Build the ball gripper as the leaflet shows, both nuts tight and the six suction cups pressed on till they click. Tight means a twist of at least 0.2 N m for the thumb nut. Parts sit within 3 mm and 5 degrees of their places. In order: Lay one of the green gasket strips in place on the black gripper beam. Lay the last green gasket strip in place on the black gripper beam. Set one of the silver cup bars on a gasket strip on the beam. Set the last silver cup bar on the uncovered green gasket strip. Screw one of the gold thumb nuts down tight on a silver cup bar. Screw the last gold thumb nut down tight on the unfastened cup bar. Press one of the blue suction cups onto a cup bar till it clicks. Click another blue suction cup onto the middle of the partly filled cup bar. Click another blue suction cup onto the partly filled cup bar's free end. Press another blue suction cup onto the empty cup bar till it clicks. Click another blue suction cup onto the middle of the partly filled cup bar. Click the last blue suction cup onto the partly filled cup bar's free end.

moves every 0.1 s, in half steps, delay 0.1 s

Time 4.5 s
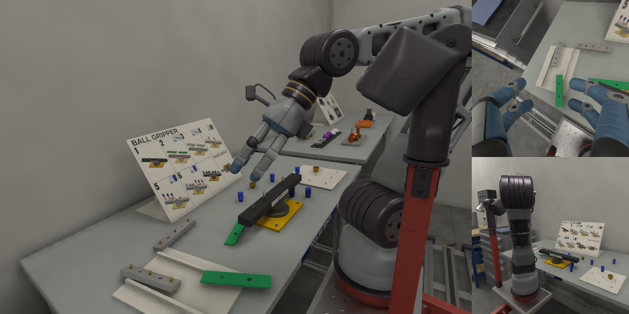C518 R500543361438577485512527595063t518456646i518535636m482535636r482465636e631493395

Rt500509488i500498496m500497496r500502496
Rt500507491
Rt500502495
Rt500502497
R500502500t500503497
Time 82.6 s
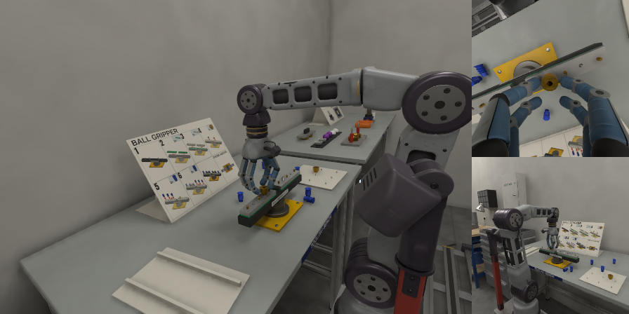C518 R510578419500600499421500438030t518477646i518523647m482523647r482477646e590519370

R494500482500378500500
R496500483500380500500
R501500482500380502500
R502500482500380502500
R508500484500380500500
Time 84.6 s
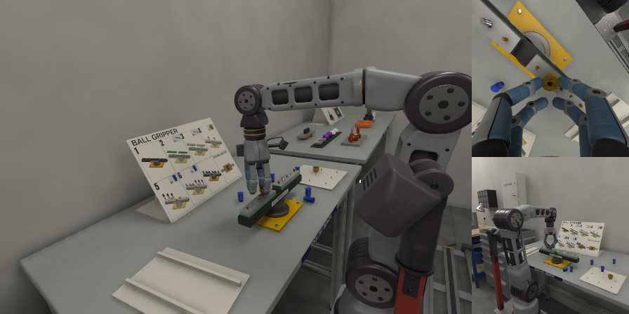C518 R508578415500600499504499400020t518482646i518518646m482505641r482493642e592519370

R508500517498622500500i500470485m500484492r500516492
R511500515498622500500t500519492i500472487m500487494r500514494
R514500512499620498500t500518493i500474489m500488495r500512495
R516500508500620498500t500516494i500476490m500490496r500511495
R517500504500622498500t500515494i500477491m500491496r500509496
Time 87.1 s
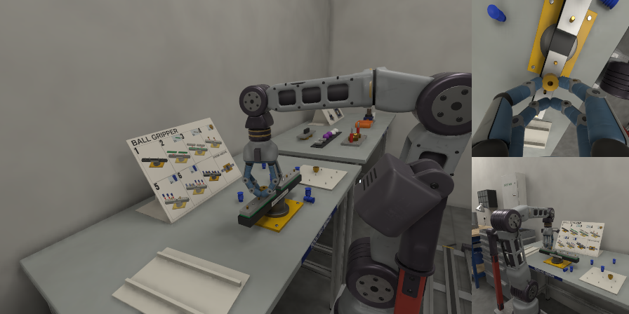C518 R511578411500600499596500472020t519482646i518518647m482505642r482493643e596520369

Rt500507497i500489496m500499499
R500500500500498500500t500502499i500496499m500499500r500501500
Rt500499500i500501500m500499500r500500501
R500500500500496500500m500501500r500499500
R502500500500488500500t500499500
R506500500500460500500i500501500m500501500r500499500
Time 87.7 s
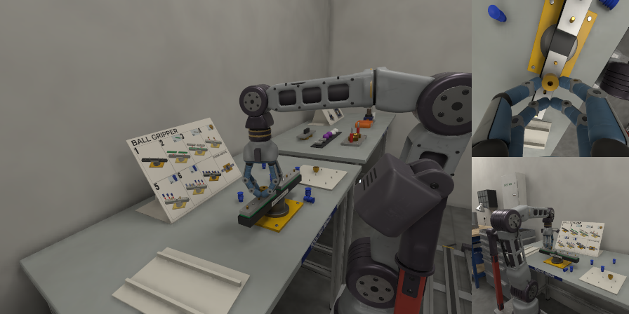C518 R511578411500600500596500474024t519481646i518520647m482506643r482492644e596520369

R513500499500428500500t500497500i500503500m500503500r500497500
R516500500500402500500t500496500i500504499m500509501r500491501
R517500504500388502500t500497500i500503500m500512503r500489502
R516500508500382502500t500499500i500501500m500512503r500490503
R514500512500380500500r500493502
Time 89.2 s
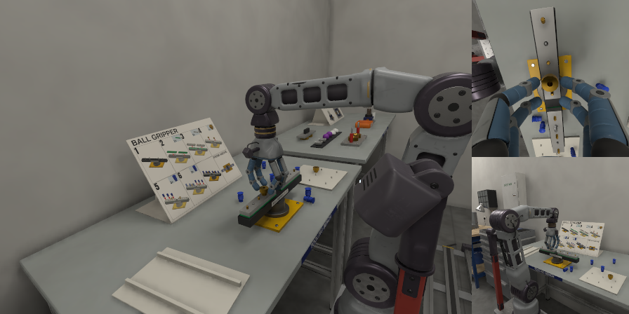C518 R515579419500600500418500558031t519477646i518524647m482523646r482477646e594520367

R483500502500378500500
R482500499500378500500
R483500496500380502500
R484500492500380502500
R487500486502378500500
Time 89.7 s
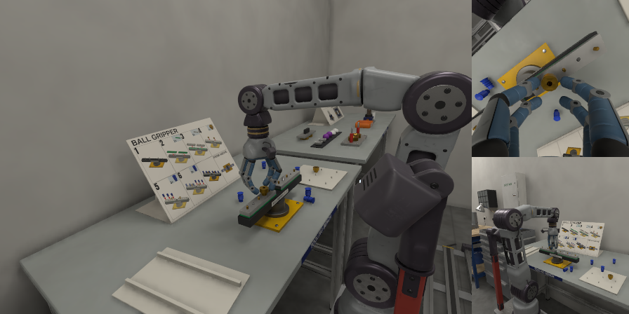C518 R510579419500600499410500456031t519477646i518524647m482523646r482477646e591519369

R489500485502378500500
R492500483500380500500
R496500483500380500500
R501500482500380500500
R505498481500380502500
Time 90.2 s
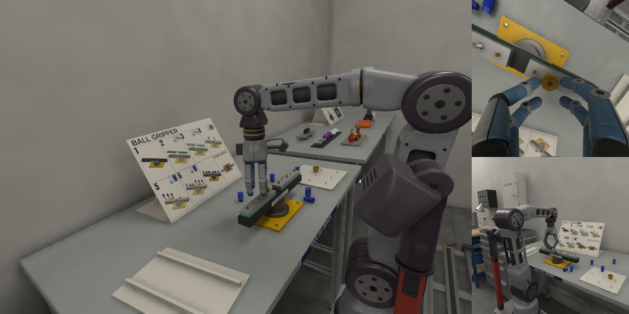C518 R508579416500600500495500400031t519477646i518524647m482523646r482477646e591519370

R506500483500378500500
R510500486500386500500
R508500492500426500500
hold
hold
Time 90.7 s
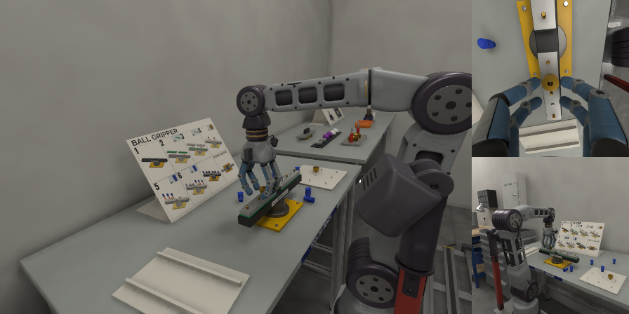C518 R510578412500600500578500438031t519477646i518524647m482523646r482477646e594519369

hold
R500500500500504500500t500503500i500496500m500498500r500502500
R498500501500512500500t500504500i500495500m500496500r500504500
R495500505500540500500t500504500i500495500
R492502508500572500500t500504500i500495500m500496500r500504500
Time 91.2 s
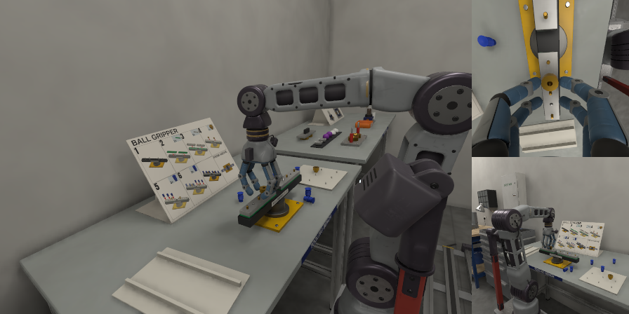C518 R510578412500600500577500437026t519479646i518521647m482521646r482479646e594519369

R493500513500598500500t500502500i500499499m500499500r500501500
R494500517500612500500t500510496i500484494m500487495r500514495
R497500520498620500500t500520491i500471486m500474487r500526487
R499500518498622500500t500524488i500466482m500470484r500530484
R504500517500622500500t500521490i500469484m500483491r500517491
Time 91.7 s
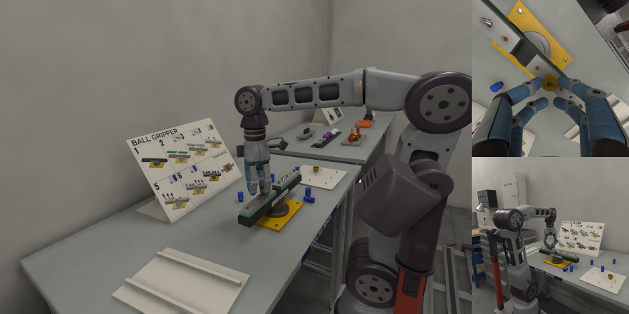C518 R508579415500600499504499400020t519482646i518518646m482507641r482494641e591519370

R508500517500620498500t500521491i500470485m500485493r500515493
R511500515500620498500t500519492i500472487m500487494r500513494
R514500512500620500500t500518493i500473488m500488495r500512495
R516500508500622500500t500517493i500475489m500489495r500511495
R517500504500622500500t500516494i500476490m500491496r500509496
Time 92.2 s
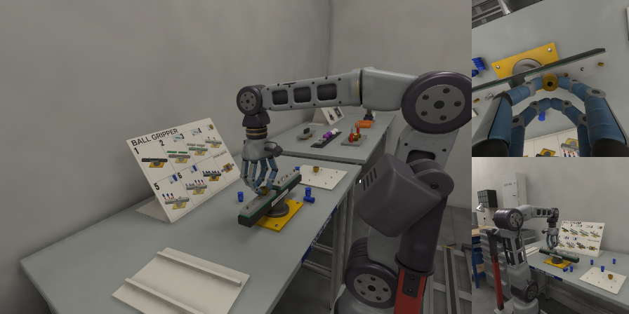C518 R510579419500600500415500448019t518482646i518517646m482506641r482495642e591519369

R518500501498622500500t500515494i500478491m500492496r500508496
R517500496498620500500t500515495i500480492m500493497r500507497
R517500492500620498500t500514495i500481493m500494498r500506498
R515500489500620498500t500513495i500482493m500495498r500505498
R514500487500622500500i500483493m500496498r500504498
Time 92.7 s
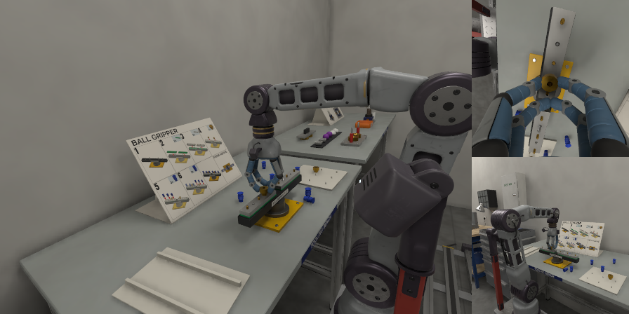C518 R515579419500600499413500550020t518482646i518517646m482506642r482494642e594519367

R510500484500622500500t500511496i500484494m500497499r500503499
R505500481500622500500t500510496i500485495m500498499r500502499
R502500482500620500500i499486495m500499499r500501499
R499500481498620500500t501509497m500499500r500501500
R494500482498622500500i499486495m500499500
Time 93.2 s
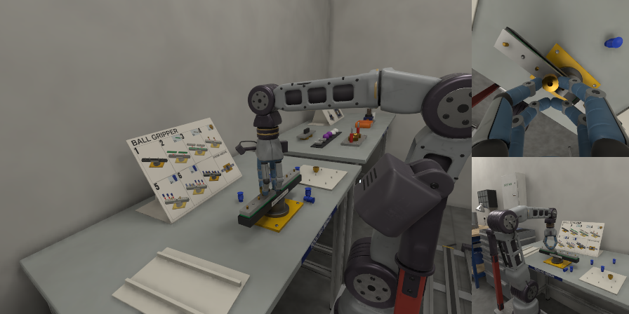C518 R517579415500600500502500600020t518482646i518518647m482507642r482494643e598520365

R490500483500622500500t501510497i499485495
R487500486500622500500
R484500490500620500500t500509496i499487495r500501499
R481502493500620500500t500508497i499488496m500501500r500499500
R480502497500622500500t500507497i499489496r500498500
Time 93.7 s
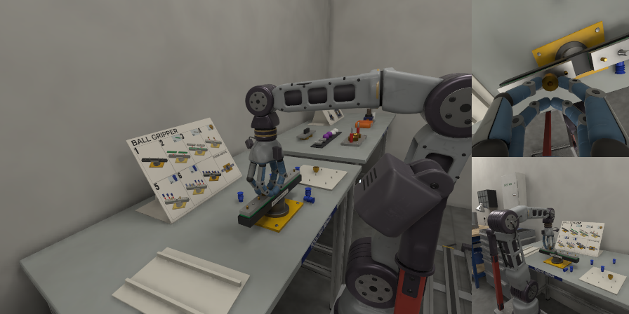C518 R515579411500600500589500546020t519482647i518518647m482507643r482493643e598520367

R484500500500614500500i499488496
R489500501500574500500t500508498i499487496m500499500r500501500
Rt500510497i499485495m500497499r500503499
Rt500511496i499483494m500495498r500505498
Ri499484495m500497499r500503499
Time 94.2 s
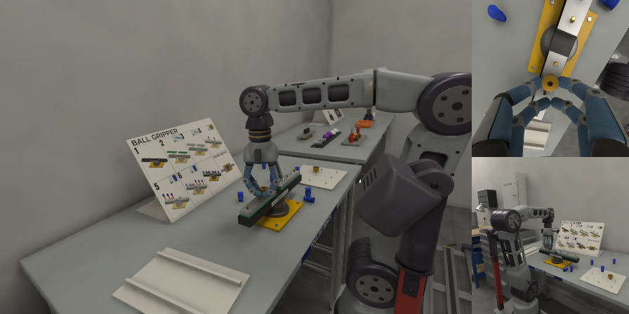C518 R511579411500600500596500473020t519482647i518518647m482507643r482493643e596520369

Rt500507497i499489496m500499499r500501499
Rt500502499i500496499m500501500r500501500
Rt500499500i500501500r500499500
R500500500500496500500m500501500
R502500500500488500500t500499500i500501500m500501500r500498500
R506500500500460500500i500501500m500502500r500498500
R511500499500430502500t500497500i500503500m500503501r500496501
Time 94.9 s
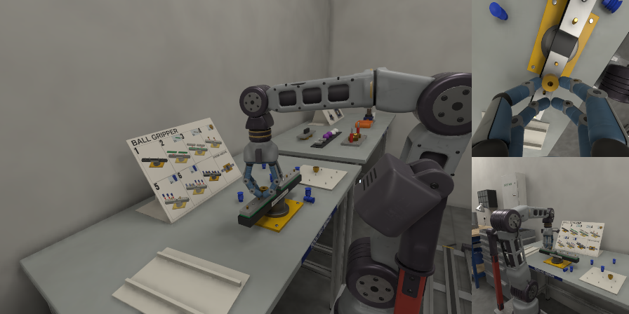C518 R512579411500600500598500479024t518480647i518520647m482508643r482492643e596520369

R515500500500402502500t500496500i500504500m500509502r500491502
R517500504500388500500t500497500m500511503r500489503
R518500509500380500500t500499500i500501500m500510503r500490503
R515500512500380500500m500507502
R511500513500380500500r500496501
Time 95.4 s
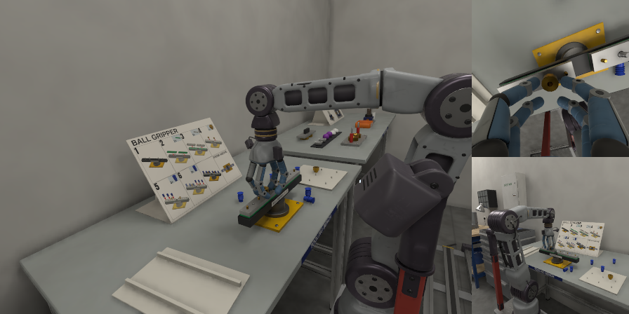C518 R516579412500600499576501565031t518476647i518524647m482520646r482480646e598520366

R508502517502380500500
R504500517502378500500
R501500519500378500500m500501500
R498500518500378500500
R494500517500380500500
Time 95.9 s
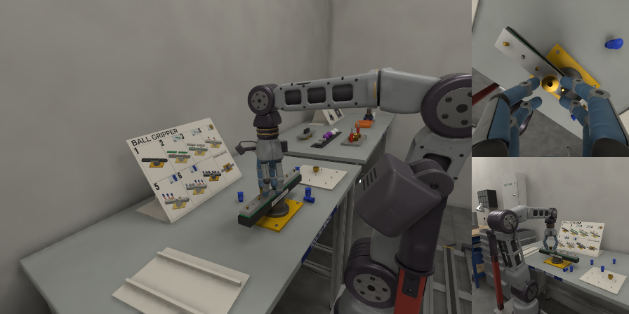C518 R517579416500600499480501598031t518477647i518524647m482523647r482477647e597520365

R490500516502380500500
R486500513500380500500
R485500509500378500500
R482500506500378500500
R481500501500378502500
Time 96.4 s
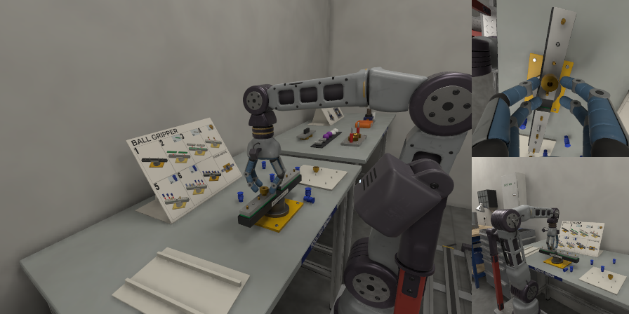C518 R514579419500600499404500529031t518477647i518524647m482523647r482477647e593519367

R482500499500380502500
R483500496502380500500
R484500492502380500500
R486500488500380500500
R489500485500380500500
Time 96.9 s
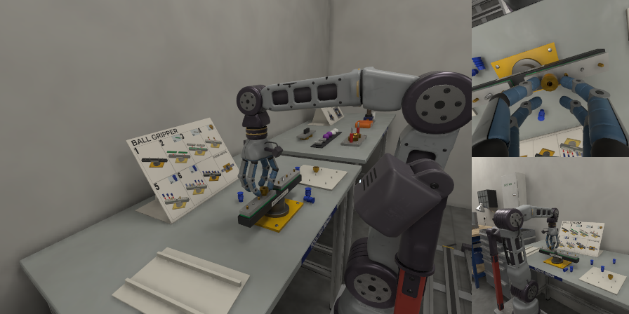C518 R509579418500600500428500430031t518477647i518524647m482523647r482477647e591519370

R492500483500378500500
R497500481500378500500
R501500482500380502500
R504500483500380502500
R506500483500380500500
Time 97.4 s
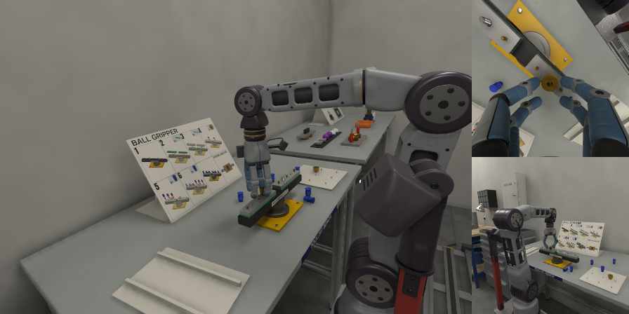C518 R508579414500600499526499404031t518477647i518524647m482523647r482477647e592519370

R510500486500388500500
R508500492500426500500
hold
hold
R500500500500500500500
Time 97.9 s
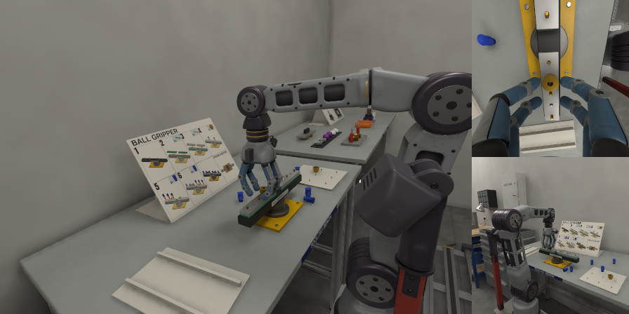C518 R510579412500600499579500439031t518477647i518524647m482523647r482477647e594519369

hold
Rt500502500i500497500m500498500r500502500
R500500500500504500500t500505500i500494500m500495500r500505500
R498500501500514500500t500505500i500494500r500505500
R495500505500540500500t500505500i500495499m500495500r500505500
R494500509500572500500t500505498i500491497m500493498r500507498
R493500513500598500500t500514494i500477490m500480491r500520491
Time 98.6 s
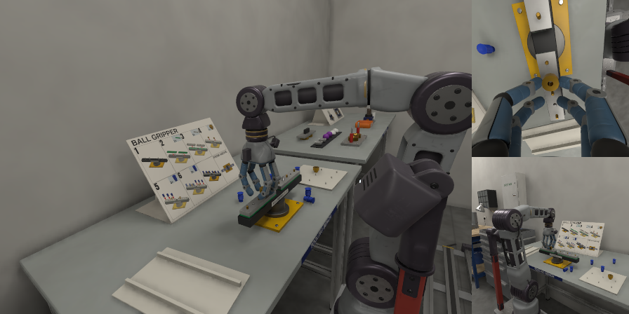C518 R509579412500600499566500425022t518481647i518520647m482518646r482483647e594519370

R494500515500612500500t500521490i500469484m500473486r500527485
R496500517500618500500t500518492i500474488m500483492r500517491
R499498518500620500500t500517493i500475490m500489496r500511496
R503498519500622500500t500516494i500477491m500491497r500509497
R508500517500622500500t500515494i500479491m500493497r500508497
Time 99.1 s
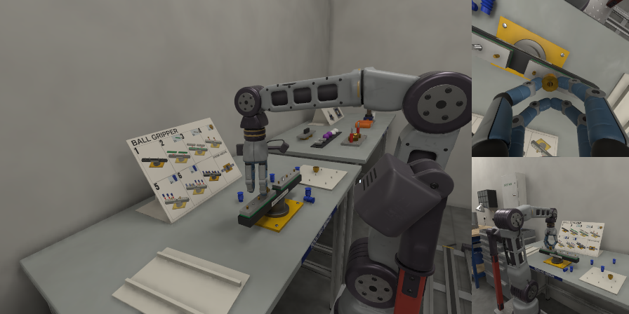C518 R508579416500600500473500404019t518482646i518517646m482506642r482494642e591519370

R511500515498622500500t500513495i500481492m500495497r500506497
R514500512498620500500t500511496i500483494m500497499r500503499
R516500508500620498500t500510497i500485495m500498500r500502500
R517500504500620498500i500486495m500499500r500501500
R518500501500622500500t501509497i500487496m500499500r500500499
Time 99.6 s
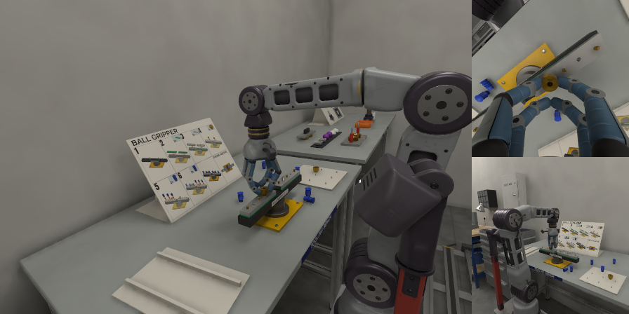C518 R512579420500600500403500478020t518482647i518518647m482507643r482494643e591519369

R519500497500622500500t501508497i500489496m500501500r500499500
R517500492500620500500t501507498i500491497m500503501r500498501
R515500489498620500500t500506498r500497501
R512500486498622500500i500491497m500503501
R510500484498622500500i500492497
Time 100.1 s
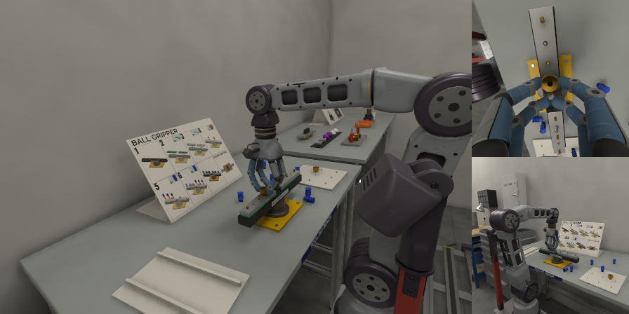C518 R516579418500600499434500575020t518481647i518518647m482509644r482491644e595520366

R507500481500620500500i500491497m500501500
R502500482500620500500t500508497i500489496m500498499r500502499
R499500481500620498500i499488496m500497499r500503499
R494500482498622500500t500509497i499487496m500497499r500503499
R490500483498622500500r500503499
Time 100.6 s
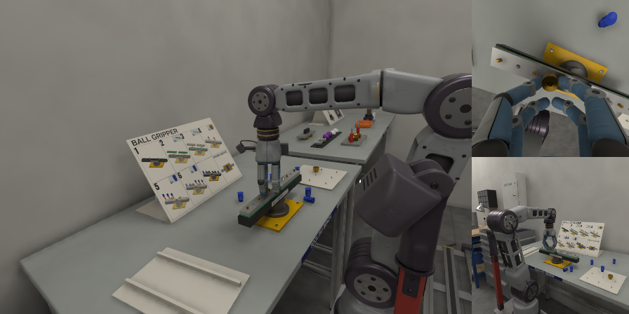C518 R517579414500600500533500594020t518482647i518518647m482509644r482492643e598520365

R487500486500622500500i499487496r500501500
R484500490500620500500t501508497i499488496
R483500494500620500500t501507497i499489496m500501500r500499500
R481500495498622500500t500506498i499490497m500502501r500498501
R482500499500614500500t500506498i499490497
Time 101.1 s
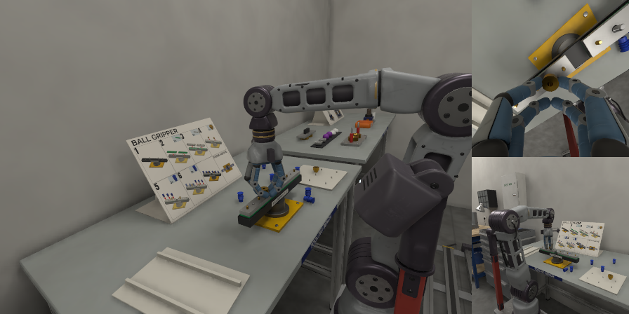C518 R513579411500600500599500516020t519482647i518518647m482508643r482492643e598520367

R489500501500574500500i499489497
R496500501500530500500i499489497
hold
Ri499490497
Rt500505499i499493498
R500500500500498500500t500502499i500497499
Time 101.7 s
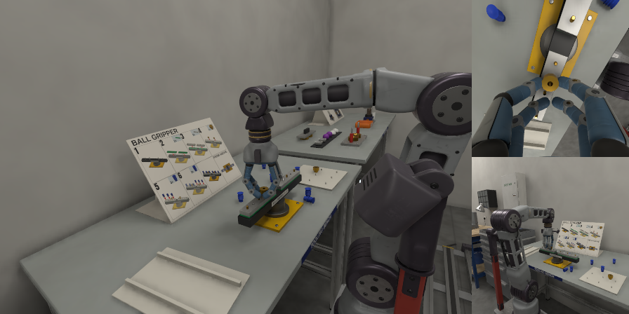C518 R511579411500600499596500473020t518482647i518518647m482510644r482491644e596520369

Rt500499500i500501500
R500500500500496500500m500501500r500499500
R502500500500488500500t500499500i500501500m500502500r500498500
R506500500500460500500t500499500m500502500r500498500
R511500499500428500500t500497500i500503500m500504500r500496500
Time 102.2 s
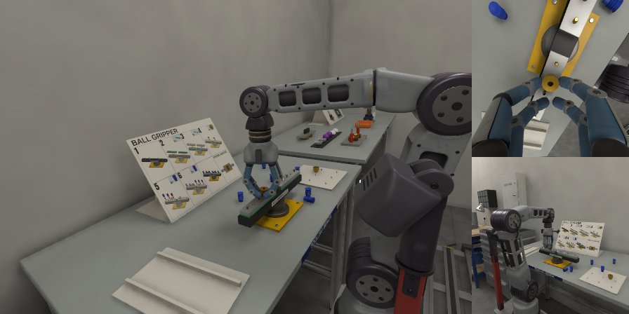C518 R512579411500600500598500479024t518480647i518521647m482511644r482490644e596520369

R516500500500402502500t500496500i500505499m500508501r500491501
R517500504500388502500t500497500m500509502r500490502
R516500508500382500500t500499500i500501500m500508502r500492502
R514502512502380500500i500499500r500495502
R513500514502378500500m500503501r500497501
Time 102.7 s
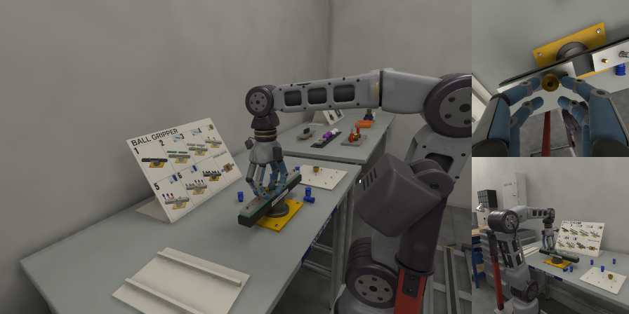C518 R515579412500600499576500565032t518477647i518525647m482521646r482480646e598520367

R508500517500378500500
R504500517500378500500
R501500519500380500500m500501500r500499500
R498500518500380500500
R494502517500380500500
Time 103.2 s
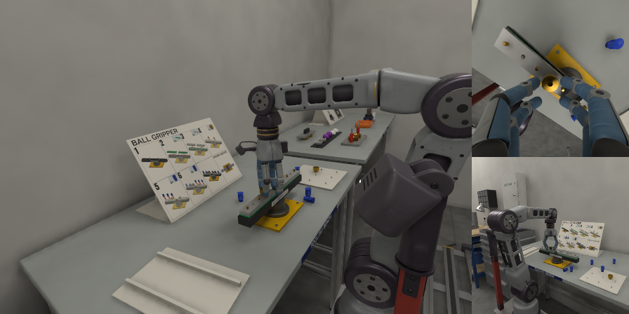C518 R517579416500600499480501598031t518477647i518524647m482523647r482477647e597520365

R490500516502378500500
R486500513501378502500
R483500510500378500500
R482500506500380500500
R483500502500380500500
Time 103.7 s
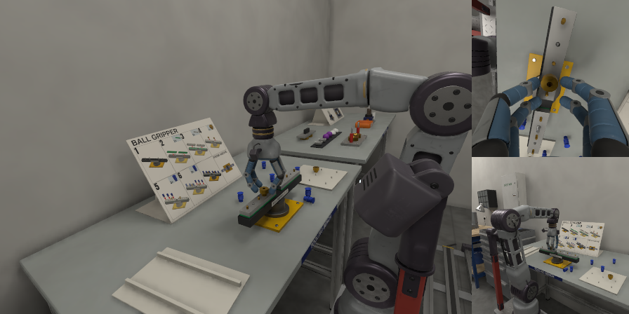C518 R514579420500600499404500529031t518477647i518524647m482523647r482477647e593519367

R484500498500380500500
R483500496500378500500
R484500492500378502500
R485500488500380502500
R489500485502380500500
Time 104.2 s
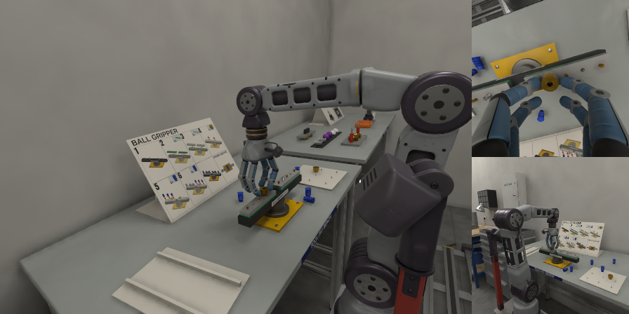C518 R509579418500600499429499430031t518477647i518524647m482523647r482477647e590519370

R492500483502380500500
R497500481500380500500
R501500482500380500500
R504498483500378502500
R508500484500378502500
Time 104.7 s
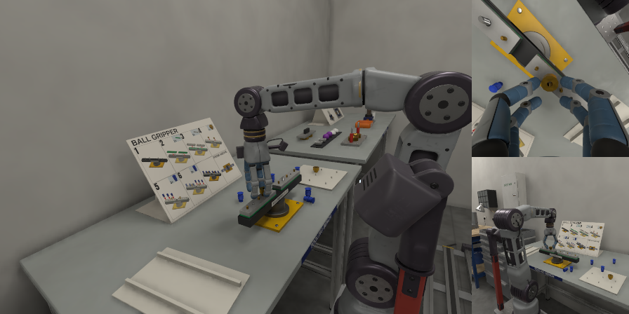C518 R508579414500600500527500404031t518477647i518524647m482523647r482477647e592519370

R510500486500388500500
R506500491500428500500
R503500497500470500500
hold
hold
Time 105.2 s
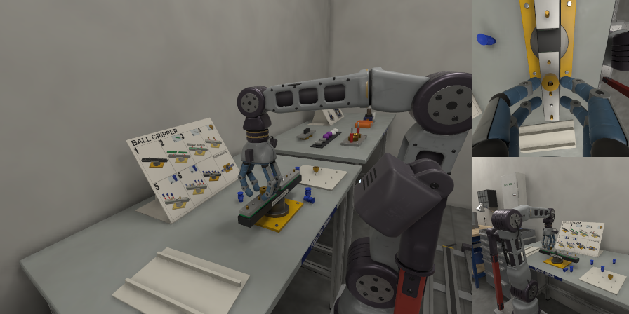C518 R510579412500600499580500440031t518477647i518524647m482523647r482477647e594519369

R500500500500504500500t500502500i500498500m500498500r500502500
R498500501500514500500t500506500i500494500m500495500r500506500
R495500505500542500500t500506500i500491500m500491500r500509500
R494500509500572500500t500503500i500495500m500495500r500505500
R493500513500598500500t500500499i500500499m500495500r500506500
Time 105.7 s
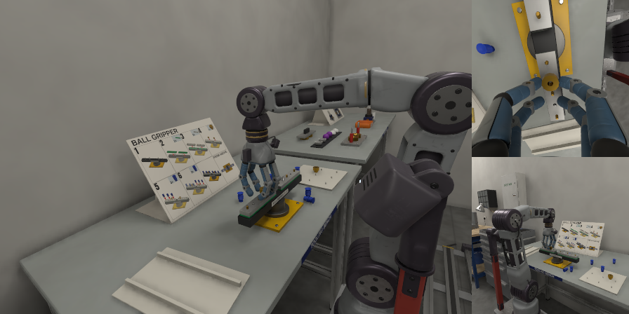C518 R509579412500600500566500425023t518481647i518520648m482517647r482483647e594519370

R494500517500612500500t500507497i500491496m500493497r500507497
R495500519498620500500t500519492i500475489m500478489r500522489
R499500518498622500500t500528487i500462480m500467480r500533480
R504500517500622500500t500530485i500459476m500470481r500530481
R508500517500620498500m500473483r500527483
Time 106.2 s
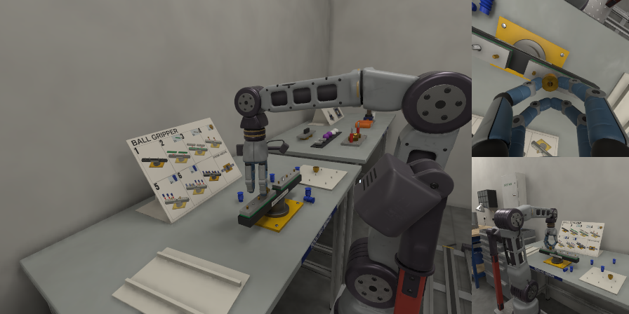C518 R508579416500600499472499404019t518482646i518517646m482505642r482495642e591519370

R511500515500620498500
R514500512500622500500
R516500508500622500500
R517500504500622500500
R518500501498622500500
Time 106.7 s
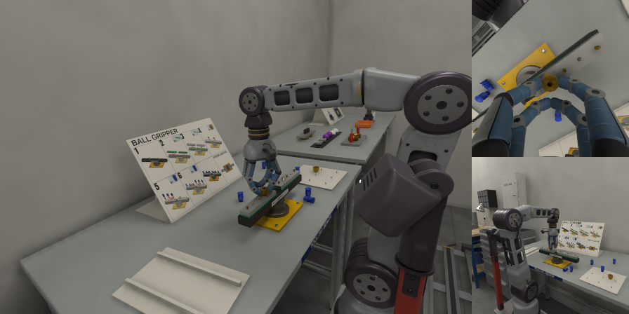C518 R512580420500600500402500478018t518483646i518517646m482505642r482495642e591519369

R517500496500622500500
R517500492500620500500
R515500489500616500500
R511500490498596500500
R506500491498572500500
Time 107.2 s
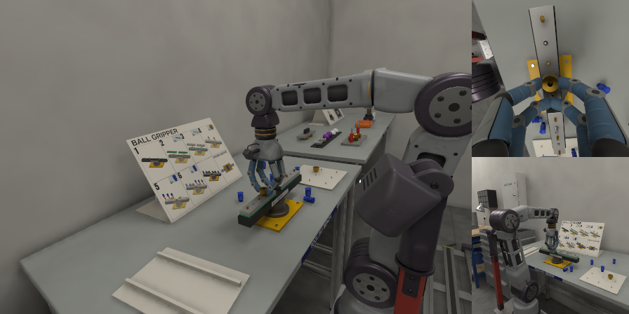C518 R516580418500600500432500573018t518483646i518517646m482505642r482495642e595520366

R504500493500558500500
R502500492500556500500
R502500492500556500500
R502500492500556500500
R500500492500556500500
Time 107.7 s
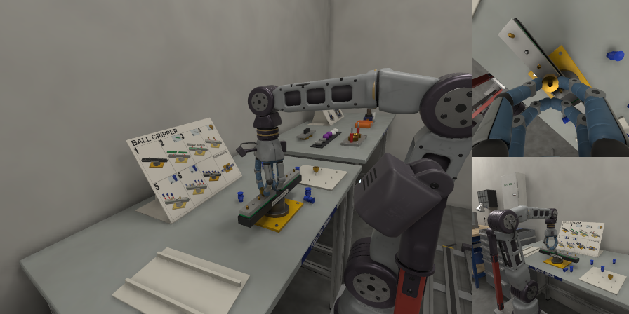C518 R517580416500600499478500598018t518483646i518517646m482505642r482495642e597520365

R500500492500556500500
R498500491500556500500
R498498491500556500500
R498498491500556500500
R496500491500556500500
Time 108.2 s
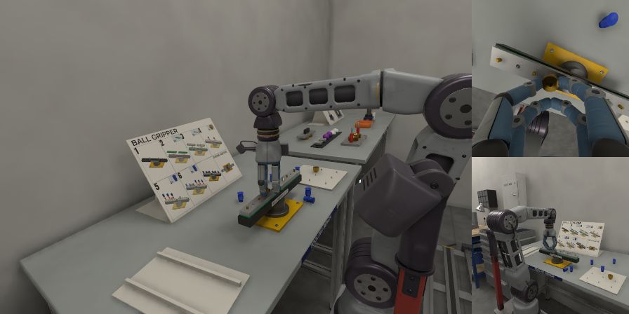C518 R517580414500600500527500596018t517483646i518517646m482505642r482495642e598520365

R496500493498556500500
R496498493498554500500
R495498495500542500500t502529485i499460477
R497500497500528500500
R499500498500520500500i499460477
